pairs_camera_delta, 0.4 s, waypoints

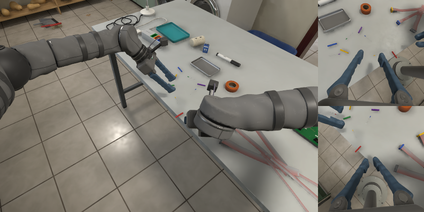R 129 57 626, 3 14 99, 100 3 -4, 14. L 48 -93 744, 65 52 56, -8 77 -63, 50. Camera 584, -1 -63 -77

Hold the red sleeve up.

R: position x=-58 y=-12 z=+39 rotation rx=+5.9 ry=+23.5 rz=+25.4 | L: position x=+0 y=+0 z=+0
